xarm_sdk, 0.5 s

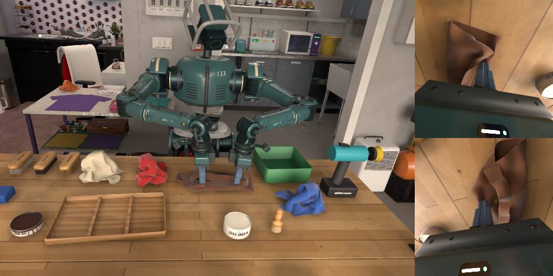R 503 -13 41, 0 7 -100, -100 0 0, 0. L 495 112 38, -1 -8 -100, 100 -1 -1, 0. Base. Camera 1350 -55 604, -90 5 -43, 3 100 6
right.set_servo_cartesian([503.1, -13.0, 41.0, 180.0, 4.1, -90.0])
right.set_gripper_position(0)
left.set_servo_cartesian([495.1, 111.7, 37.9, -179.5, 4.4, 89.7])
left.set_gripper_position(0)
base.move(0.0, 0.0, 0.0)

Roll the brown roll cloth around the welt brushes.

right.set_servo_cartesian([504.0, -13.8, 26.5, 180.0, 3.0, -90.0])
left.set_servo_cartesian([495.1, 111.2, 23.0, -179.6, 3.6, 89.7])
base.move(0.0, -0.2, 0.0)
